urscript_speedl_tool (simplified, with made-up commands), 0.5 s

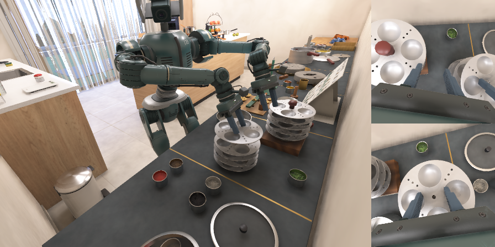R 183 398 599, 37 88 -29, -62 0 -79, 52. L 336 366 699, 24 88 -40, -85 -1 -52, 52. Base. Camera 1350, -4 52 85, 100 7 0

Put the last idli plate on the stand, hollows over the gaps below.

right: speedl(in_tool([-0.015, -0.002, 0.015, 0.02, -0.01, 0.01]), a=5)
right: rq_move(158)
left: speedl(in_tool([0.000, 0.000, 0.000, 0.00, 0.00, 0.00]), a=5)
left: rq_move(134)
set_base([0.000, 0.000, 0.000])
